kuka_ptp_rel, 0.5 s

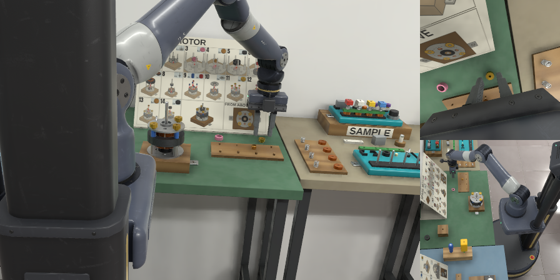R joints 43 65 55 0 59 -41, 492 -406 35, 0 0 -100, -4 -100 0, 31. Torso joints 521. Base. Camera -681 -148 491, 92 -8 -38, -6 -100 7

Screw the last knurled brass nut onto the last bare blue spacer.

PTP_REL {A1 0.02, A2 1.47, A3 -0.21, A4 0.01, A5 -1.26, A6 -0.03}
